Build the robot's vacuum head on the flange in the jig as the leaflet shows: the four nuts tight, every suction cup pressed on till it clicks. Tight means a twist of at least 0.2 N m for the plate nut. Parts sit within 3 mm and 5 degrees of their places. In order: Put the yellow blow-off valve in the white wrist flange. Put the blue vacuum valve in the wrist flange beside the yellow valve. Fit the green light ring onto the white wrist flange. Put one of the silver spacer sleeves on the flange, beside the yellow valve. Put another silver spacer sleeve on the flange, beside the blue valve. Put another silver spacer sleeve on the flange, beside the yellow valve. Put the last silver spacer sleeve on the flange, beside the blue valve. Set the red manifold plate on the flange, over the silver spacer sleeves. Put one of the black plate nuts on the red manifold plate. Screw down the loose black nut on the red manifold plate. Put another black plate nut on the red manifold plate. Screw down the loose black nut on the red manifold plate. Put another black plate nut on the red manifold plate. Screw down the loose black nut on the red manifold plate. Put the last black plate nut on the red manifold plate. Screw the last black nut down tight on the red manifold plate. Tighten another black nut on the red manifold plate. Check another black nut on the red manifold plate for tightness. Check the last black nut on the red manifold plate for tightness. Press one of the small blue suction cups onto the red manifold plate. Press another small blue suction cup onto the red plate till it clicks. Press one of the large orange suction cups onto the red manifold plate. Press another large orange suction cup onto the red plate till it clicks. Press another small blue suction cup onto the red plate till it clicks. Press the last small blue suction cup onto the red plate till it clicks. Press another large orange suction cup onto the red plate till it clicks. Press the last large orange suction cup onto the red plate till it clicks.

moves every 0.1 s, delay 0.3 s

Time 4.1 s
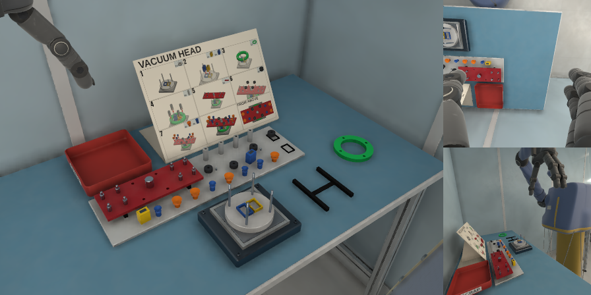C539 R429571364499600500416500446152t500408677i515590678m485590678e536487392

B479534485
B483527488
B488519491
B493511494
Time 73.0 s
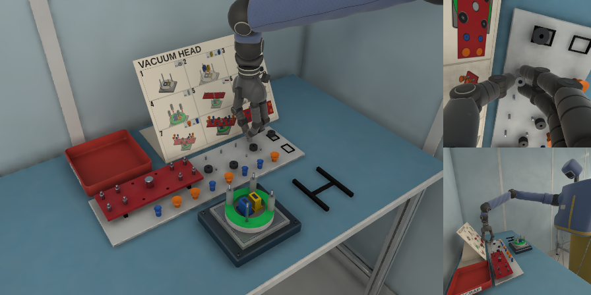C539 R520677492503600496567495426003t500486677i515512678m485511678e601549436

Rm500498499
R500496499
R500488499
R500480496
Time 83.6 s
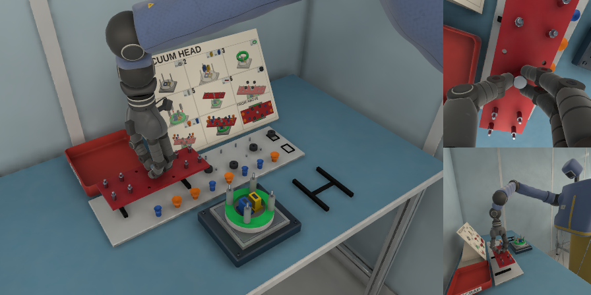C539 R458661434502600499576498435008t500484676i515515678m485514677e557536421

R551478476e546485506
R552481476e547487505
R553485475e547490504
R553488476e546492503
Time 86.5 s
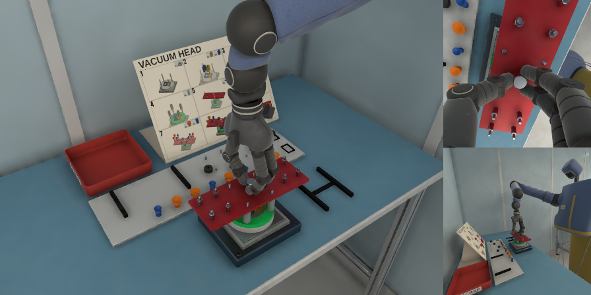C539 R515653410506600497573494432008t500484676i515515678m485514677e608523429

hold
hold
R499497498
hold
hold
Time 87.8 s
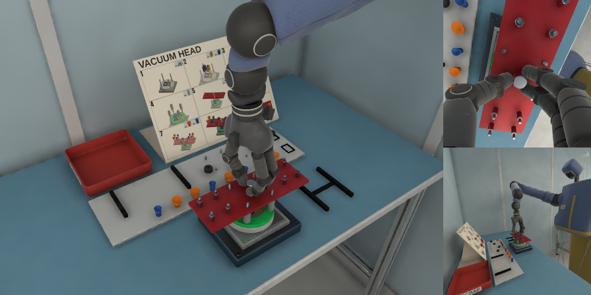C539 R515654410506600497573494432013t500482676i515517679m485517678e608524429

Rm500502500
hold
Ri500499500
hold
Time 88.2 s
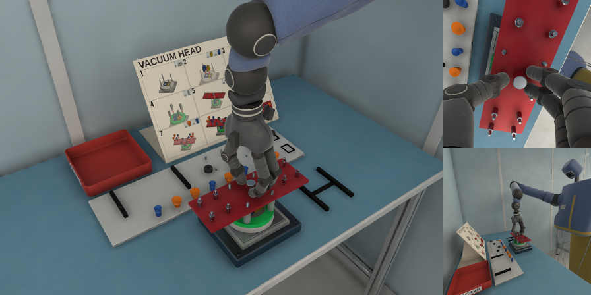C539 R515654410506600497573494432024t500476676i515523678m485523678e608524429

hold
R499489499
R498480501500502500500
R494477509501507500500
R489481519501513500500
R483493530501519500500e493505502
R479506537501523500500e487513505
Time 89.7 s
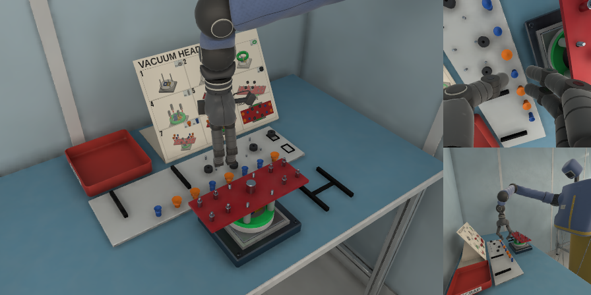C539 R498659441502600496515495401024t500476676i515522678m485523678e598533432

R489525518502512501500
R493518510502508501500
R497509504
hold
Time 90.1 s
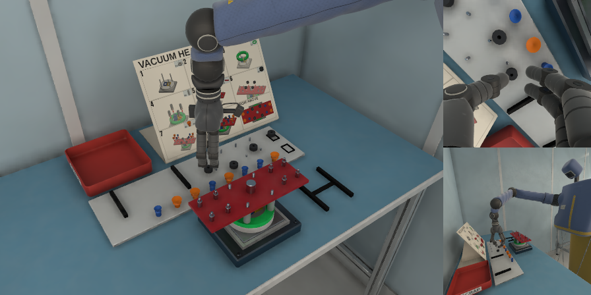C539 R491673454500600497489497401024t500476676i515522678m485523678e591546434

hold
R499503499
R499508500
R500511499e493506500
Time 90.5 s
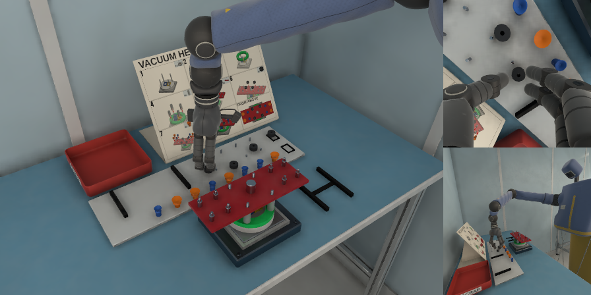C539 R490677456499600498484498401024t500476676i515522678m485523678e590550435

R500511499t500504500i500497500m500497500e494505500
R499507498i500496500m500496500e496508501
R500504499t500504500i500496500
Rt500504500i500496500m500496500
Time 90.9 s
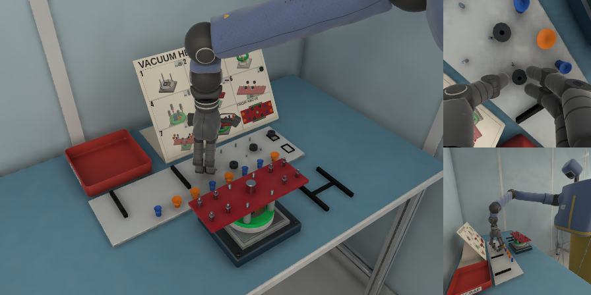C539 R490681456500600498484498401024t500476676i515522678m485523678e589552435

Rt500504500i500496500m500496500
Rt500499500i500501500m500501500
Rt500503499i500498499m500499499
R500501498t500506497i500496498m500496498
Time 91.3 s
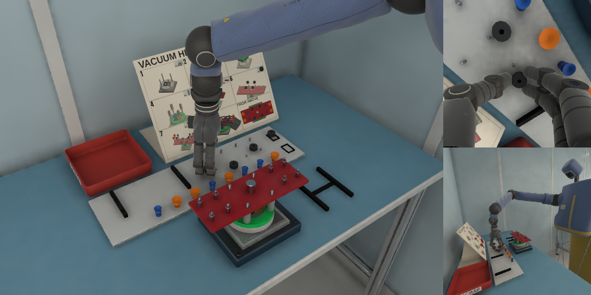C539 R490682457499600498484498401015t500481676i515518678m485519678e588553436

Rt500508497i500494498m500494498
hold
hold
R501491497500501499500
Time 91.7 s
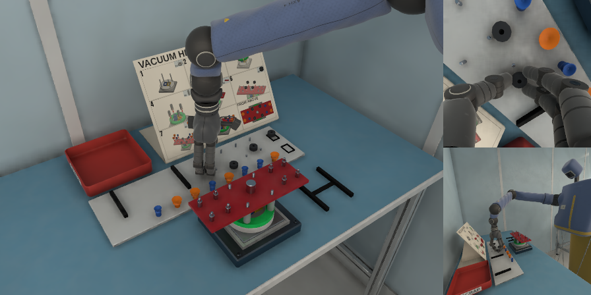C539 R490682457499600498484498401013t500482676i515517677m485518677e589553436

R502481495500504499500
R507471489500511500500
R513466483500518500500
R517466478500524500500
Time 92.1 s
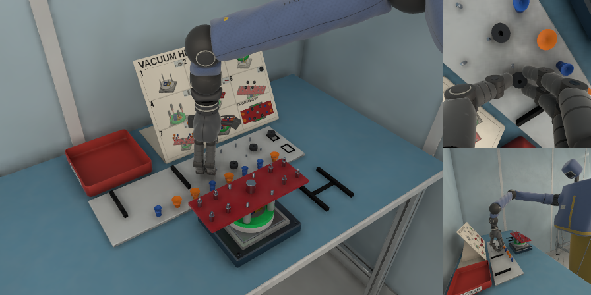C539 R490680456500600498483498402012t500483675i515517677m485518677e589552435

R519468474500528500500e526488500
R520471473499531499500e523476496
R521473472499532499500e522476495
R521475471499532499500e524485497
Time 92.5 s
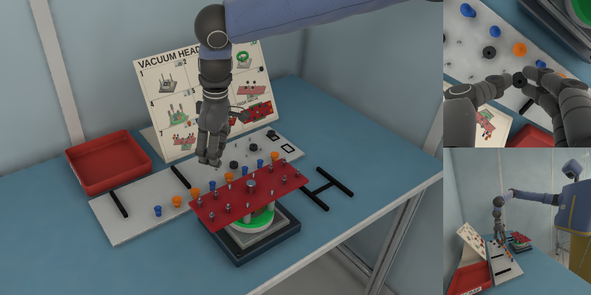C539 R496667449498600499455499411012t500483675i515517677m485518677e598547436

R522476471499533499500e524481495
R523479470499533499500e522481494
R523482470499533499500e523490496
R521486471499532499500e520490496
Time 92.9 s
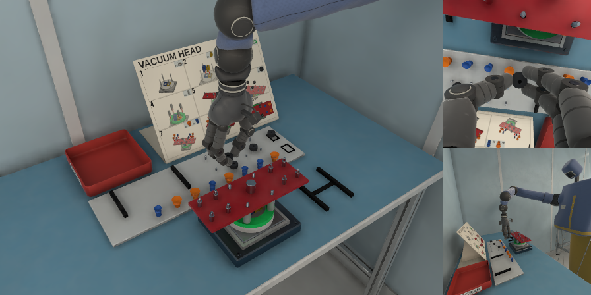C539 R505656437498600500419498442012t500483675i515517677m485518677e609538434

R519491474499529499500e515484494
R514498481500522499500e509490496
R508504488500513500500
R504505494499506500500
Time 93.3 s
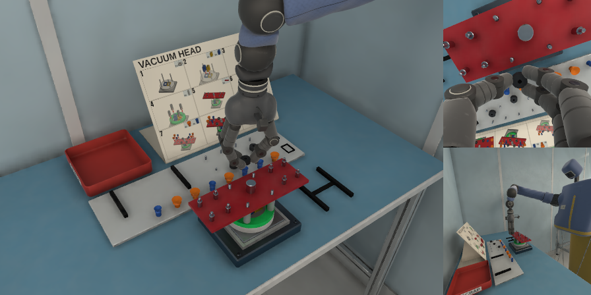C539 R515649425498600500401498486012t500483675i515517677m485518677e619531432

R501502497
hold
hold
hold
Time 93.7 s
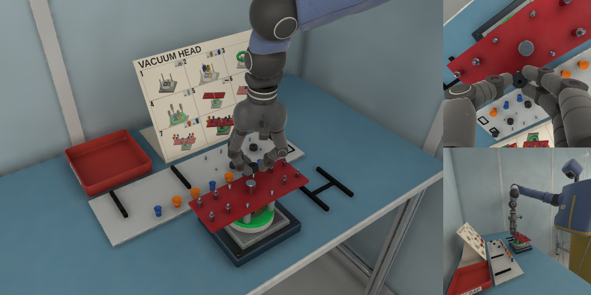C539 R519651421498600501400497504012t500483675i515517677m485518677e622529431

R500500498
R501501498501500501500
R501502497
R500503498
R499503499
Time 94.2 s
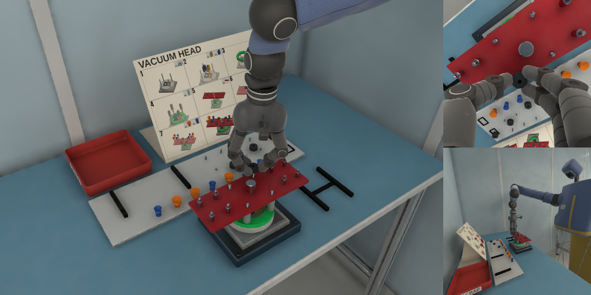C539 R519651421498600500400498504012t500483675i515517677m485518677e622529431

R500503499
R500503498
R500503498
hold
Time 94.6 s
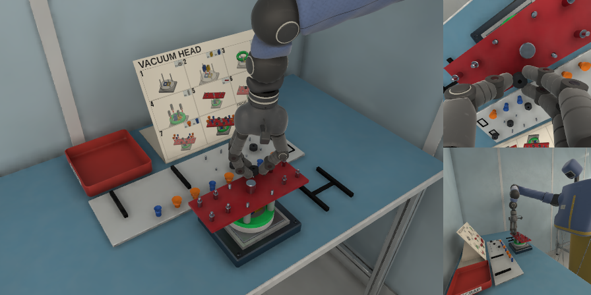C539 R519653421497600501400497504012t500483675i515517677m485518677e622530431

R500498498
hold
hold
hold
hold
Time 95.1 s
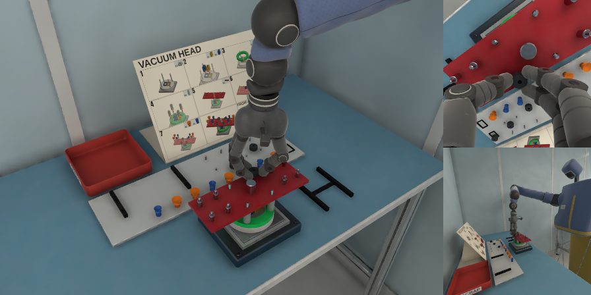C539 R519654421497600501400497504012t500483675i515516677m485518677e623531432

hold
R499498498500515500500
R499498498500531500500
R498498497500539500500e498506502
R498499497501542500500
R498498498501542500500
R498498498500537500500t500505499i500497499e496507502
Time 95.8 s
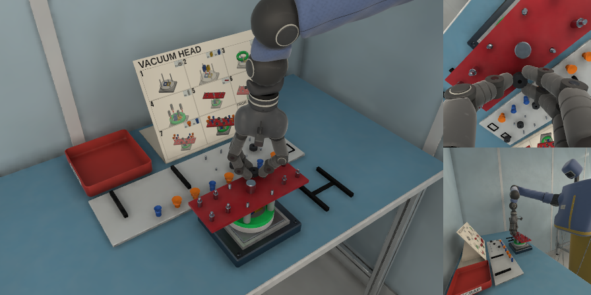C539 R519654421497600501403497526012t500483676i515516677m485518677e623533432

R498499499500522500500t500501500i500499500m500498500
R499498499500508500500t500499500i500501500m500501500
Rt500498499i500503500m500503500
Rt500497500i500504500m500504500
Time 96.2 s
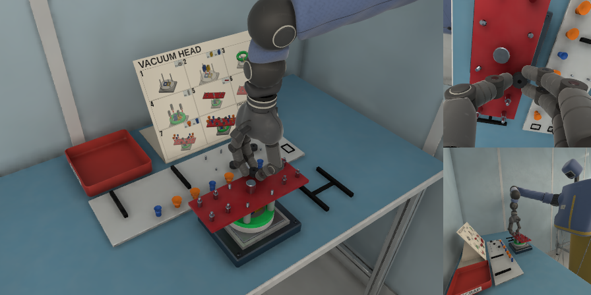C539 R518654420498600503435496576012t500482676i515516677m485518677e621535433

Rt500496500i500505500m500505500
Rt500497500m500502500
Rt500497500i500503500m500502500
R499499499500499500500t500498500i500502500
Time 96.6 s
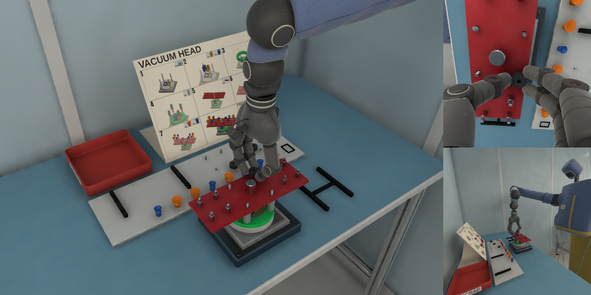C539 R518654420498600503441496580018t500479676i515519677m485520677e621535433

R498499501499493499500i500502500
R497499502499488499500t500499500
R496499503498486499500m500501500
R495499503498487499500
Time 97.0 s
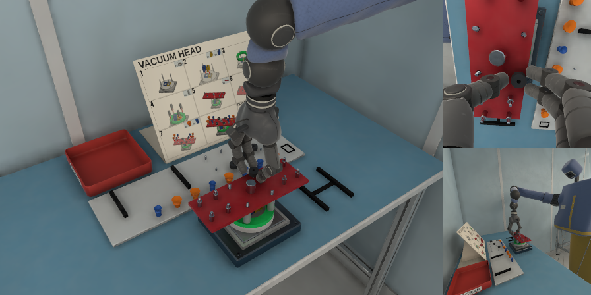C539 R518654420498600503440496580025t500476676i515523677m485523678e621535433

R485499499
R476499497500498500500t500501500e476499500
R473499503t500504499
R479498511501500500500t500507499
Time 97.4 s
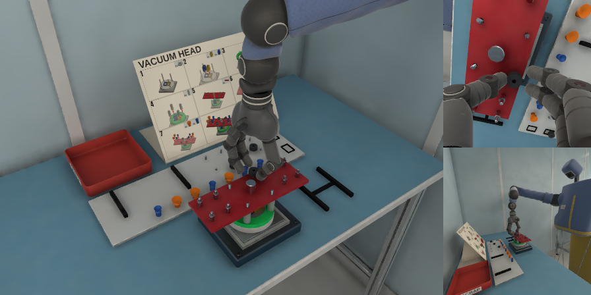C539 R517654422500600500426500567029t500473677i515524678m485524678e619535433

R493499518t500509498
R507499520t500507499
R520499515
R526499507e526501500
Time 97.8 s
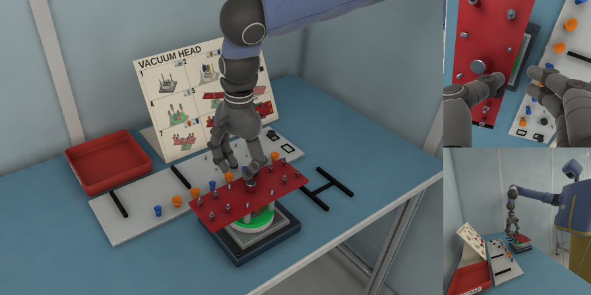C539 R507654423500600500425500566031t500471677i515524678m485524678e609534433

R524499495t500496501
R518499485t500494501
R505499480t500494501
R492499478t500494501
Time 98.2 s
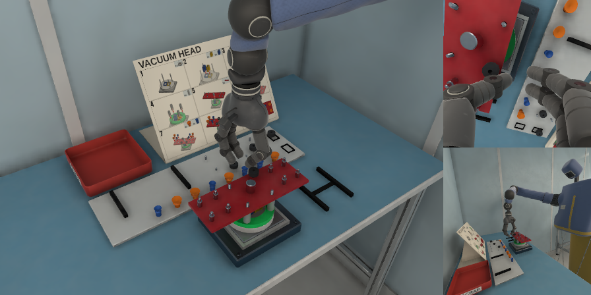C539 R514654430500600500425500566021t500481675i515524678m485525678e617535433

R480499481t500496501
R472499489e475500501
R473499501t500504499e476499500
R480499512t500507499
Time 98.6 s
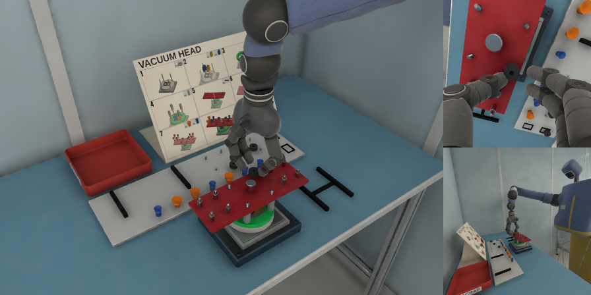C539 R518654424500600500424500565030t500472677i515524678m485525678e619535433

R493498518t500508499
R507498520t500507499
R520499516t500503499
R526500508
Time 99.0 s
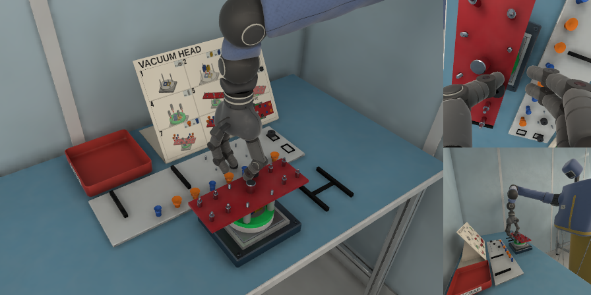C539 R507654423500600500425500566032t500469677i515524678m485525678e609534433

R525500496t500496501e522500499
R518499485t500494502
R505499479t500494502
R492499478t500494501
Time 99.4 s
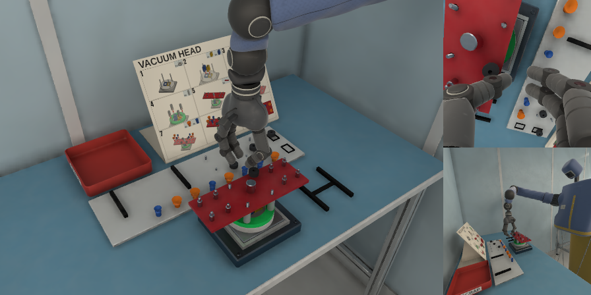C539 R514654430500600500425500566021t500481675i515524678m485525678e617535433

R479499482t500496501
R472499490
R473499501t500504499
R480499511t500507498e485501500
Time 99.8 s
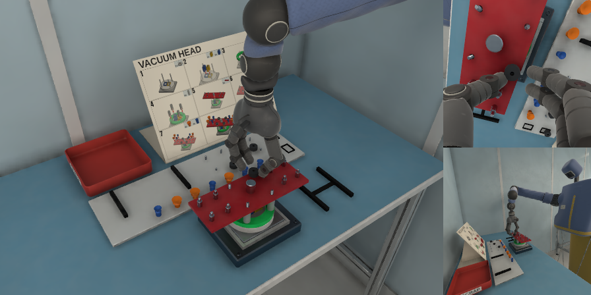C539 R518654424500600500424500566030t500472677i515524678m485525678e619534433

R494498518t500508498e498500500
R507498520t500507498e510502501
R519499516e521503501
R526500508t500499501e527504501
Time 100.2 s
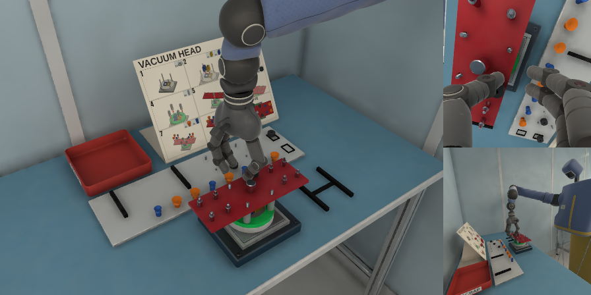C539 R507654423500600500425500566032t500470677i515524678m485525678e609534433

R525499496t500496502e524502500
R518499486t500493502e517501500
R505500479t500492502e504501500
R495499477t500493502
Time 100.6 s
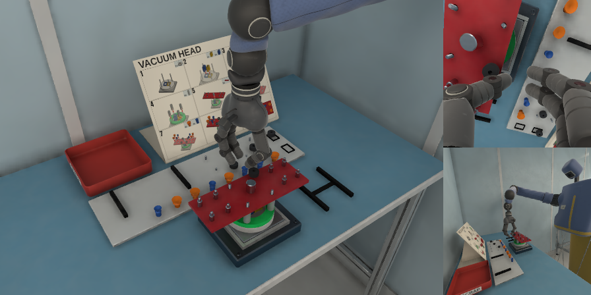C539 R514654430500600500425500566021t500481674i515524678m485525678e617535433

R493499483t500495502
Rt500499501
R499499498t500501500
Rt500503499
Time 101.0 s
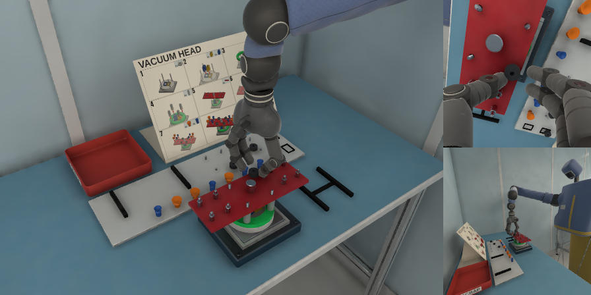C539 R518654423500600500424500566030t500472677i515524678m485525678e619534433

R498498499
R487498497t500503499
R475499496
R473499502t500505498
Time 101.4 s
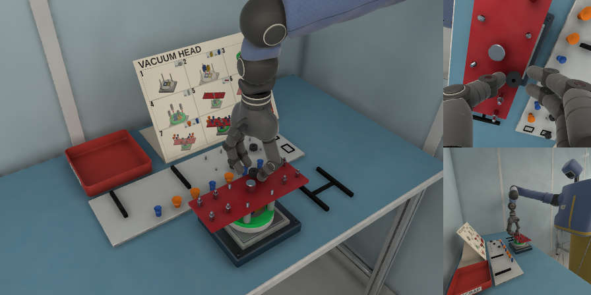C539 R517654422500600500425500566030t500472677i515524678m485525678e619534433

R479499511t500508498
R493499518t500509498e496500500
R507499520
R519498515
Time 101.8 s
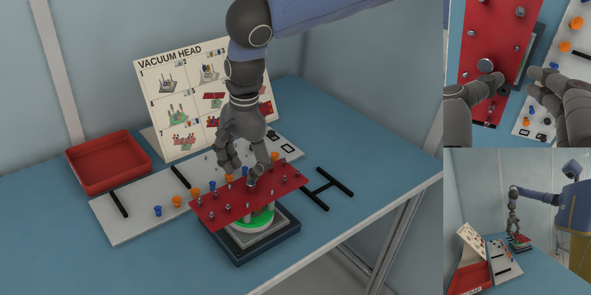C539 R510654422500600500425500566033t500469678i515524678m485525678e611535433

R526499507
R524499495t500496501
R517499486t500495501
R505499480t500493502
